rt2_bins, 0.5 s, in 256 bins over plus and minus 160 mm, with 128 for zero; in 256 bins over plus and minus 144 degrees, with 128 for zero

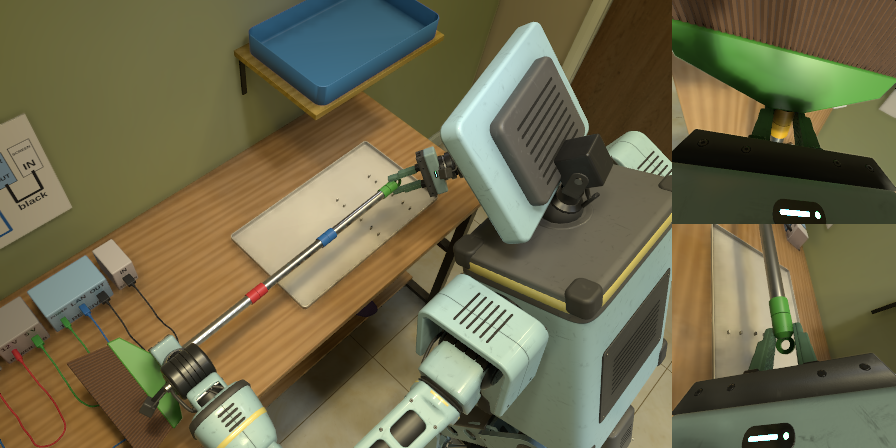R 492 -93 161, 57 70 -44, 62 0 79, 26. L 489 592 164, 54 -4 -84, 84 1 54, 26. Base. Camera -15 726 1285, 38 -45 -81, -71 -71 6

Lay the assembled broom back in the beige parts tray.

0 128 136 128 128 128 128 255 128 128 128 128 128 128 255 128 128 128
